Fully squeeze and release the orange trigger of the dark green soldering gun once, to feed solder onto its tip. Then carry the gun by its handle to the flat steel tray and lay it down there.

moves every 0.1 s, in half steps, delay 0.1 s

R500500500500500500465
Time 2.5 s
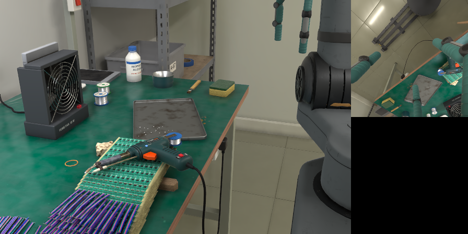C523 R575550468501600500466501406128e567479409

R490506499502500501500
R474516499503500503500
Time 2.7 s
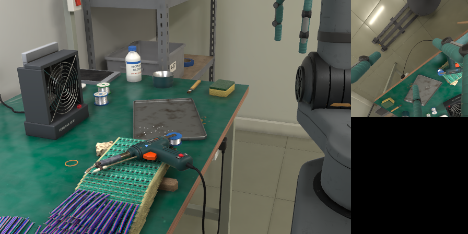C523 R575550468500600501466501406126e567479409

R450528500507500504500
R430538498510500503500
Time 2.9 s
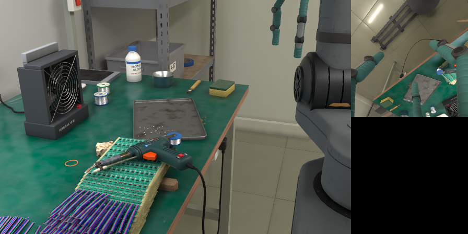C523 R571552468499600502466502406112e566479409

R416544497512500505500
R412546498512500508500
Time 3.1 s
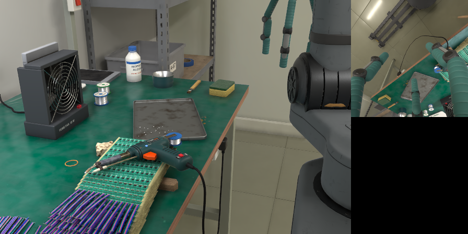C523 R563557468498600506466505406095e563478406

R412548498512500508500
R412550498512500508500
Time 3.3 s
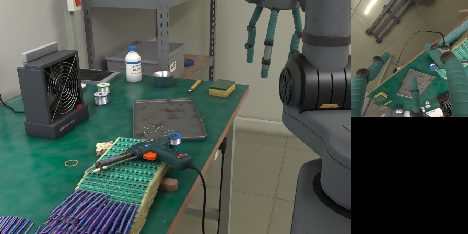C523 R553562468495599511466508406093e559478403

R410550497513500509500
R410550497513500509500
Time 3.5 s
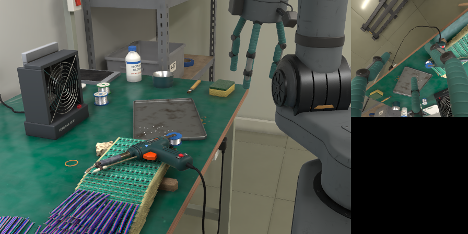C523 R543568468493599515465512407093e556478401

R410548497515500507500
R409548499513500506500
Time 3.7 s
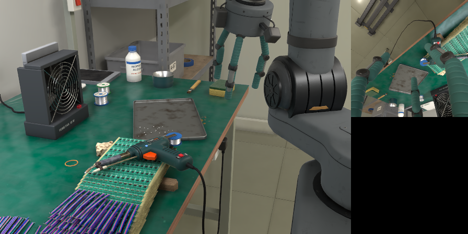C523 R533573467490597520465515408093e552478400

R412548498512500508500
R418546498512500508500
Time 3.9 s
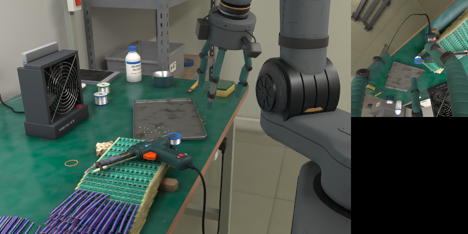C523 R523579467488596525465519408093e548478400

R433538498510500506500
R450526500509500505500
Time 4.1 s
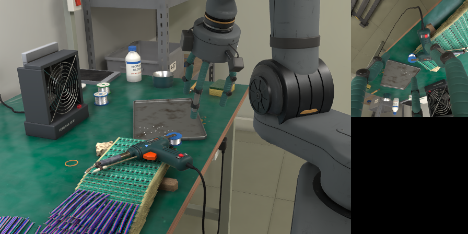C523 R515584467486595529464522409093e543479401

R472514499
R490506499
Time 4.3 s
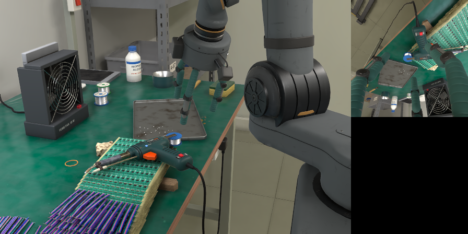C523 R510586467484594531464524410093e540479402

hold
hold
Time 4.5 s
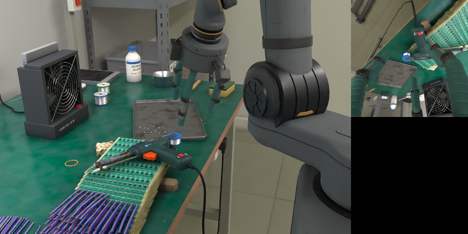C523 R509587467484594531463524410093e539479403

R497502500
R489510501503498500500
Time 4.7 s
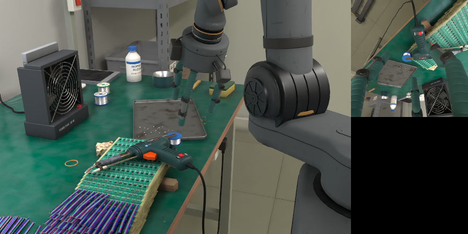C523 R509587467484594531463524410093e539479403

R479522500505498497500
R464538499508500497500
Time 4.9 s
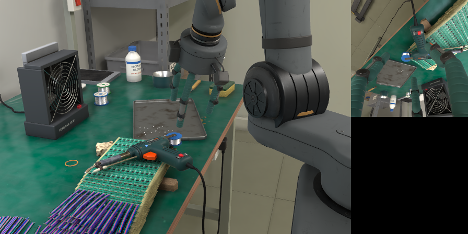C523 R508588467484593533464525410093e538479403

R450550497511500499500
R442558498515500507500
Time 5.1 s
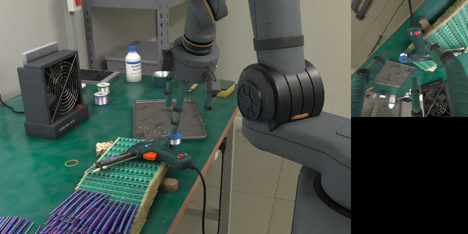C523 R504593467485592535464528411093e533480405

R442560500517500514500
R452554507516500519500
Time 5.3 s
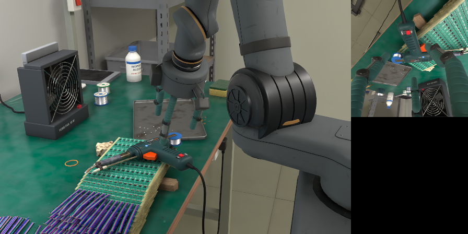C523 R497599467481590540464532413093e525483407

R464544511513500522500
R477534512508500518500e486532541
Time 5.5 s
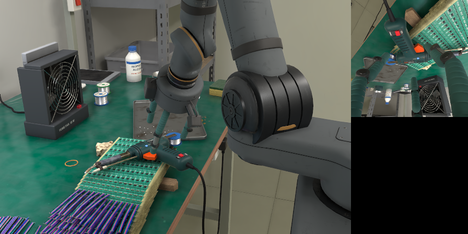C523 R492605468475586545461534414093e520487411

R487522510505500512500e492526528
R492510503e497512513
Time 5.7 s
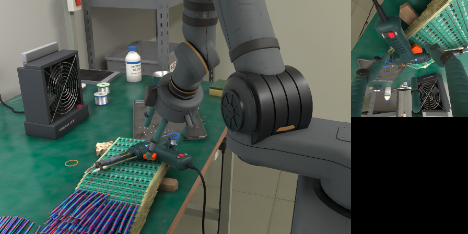C523 R490608469470583547459534415093e518491416

hold
R500500500502500501500
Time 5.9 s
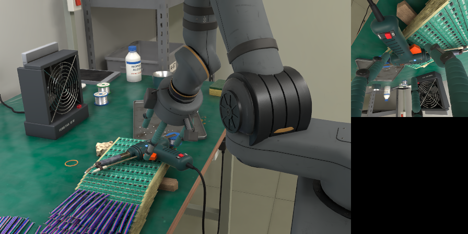C523 R489609469469582548459534415093e518492418

R500500500
hold
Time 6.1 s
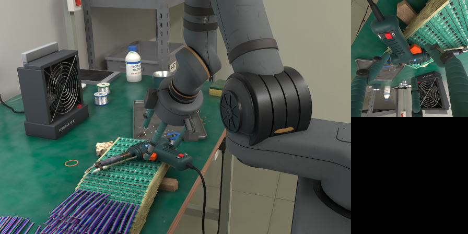C523 R489609469468582549459534416093e518492418

R500500500499500502497
R500500506496498507500
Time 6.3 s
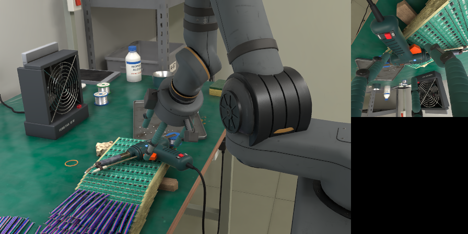C523 R489609469468581549459534416093e518492418

R499502510495498515500e522508521
R491518516495500512500e506524526
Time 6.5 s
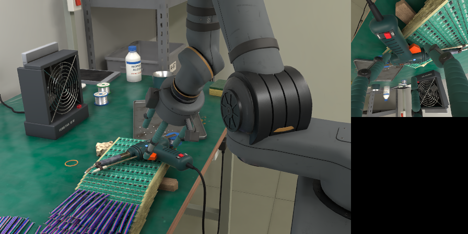C523 R489609470465581547458531415090e519493419

R482534518498500506500e490536533
R480536520e485534527
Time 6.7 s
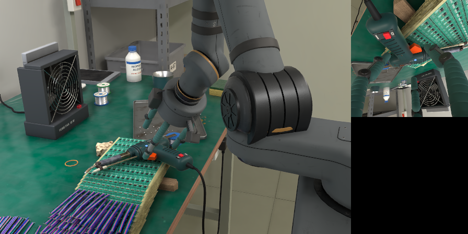C523 R488612472462580546457528414090e520495422

R489526517
R496512507
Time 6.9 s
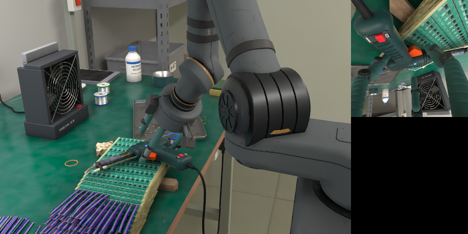C523 R486616474461580546457528414090e518499425

R500502500
hold
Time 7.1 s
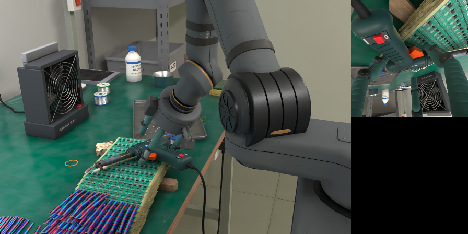C523 R485616475461580546457528414090e517500427

R500500500500500500463
hold
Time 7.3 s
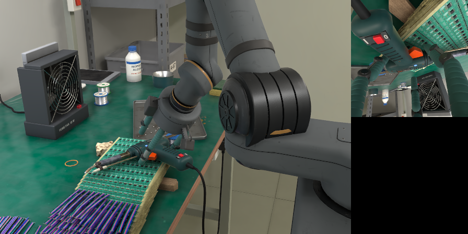C523 R485616474461580546457528414090e517500427

hold
hold
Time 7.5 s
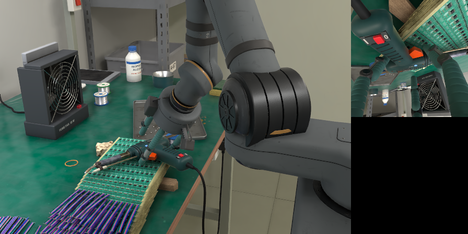C523 R485616475461580546457528414083e517500427

hold
hold
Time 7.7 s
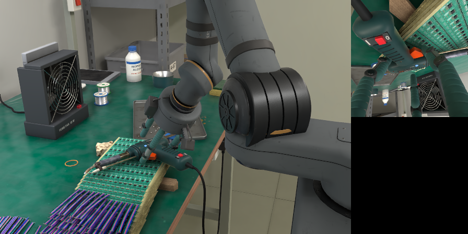C523 R485616475461580546457528414074e517500427

hold
hold
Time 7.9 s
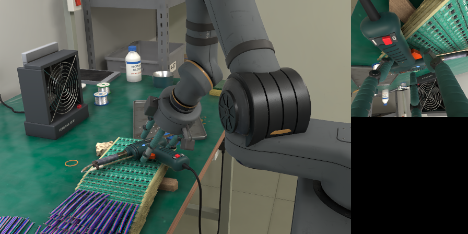C523 R485616475461580546457528414064e517500427

hold
hold
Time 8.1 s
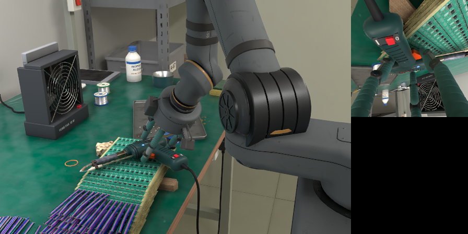C523 R485616475461580546457528414063e517500427

hold
hold
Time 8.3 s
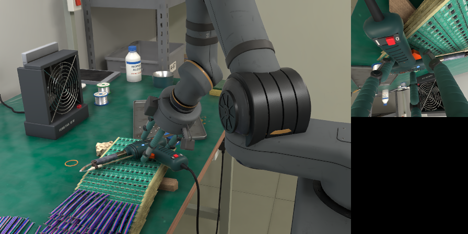C523 R485616475461580546457528414063e517500427

hold
hold
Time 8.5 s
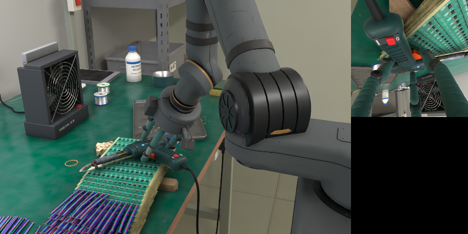C523 R485616475461580546457528414063e517500427

hold
hold
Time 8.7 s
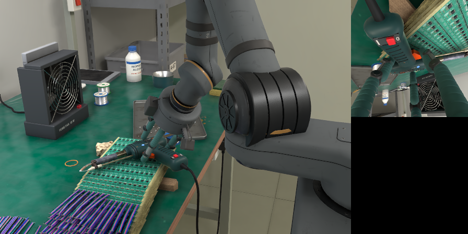C523 R485616475461580546457528414063e517500427

hold
hold
R500498500500500500534
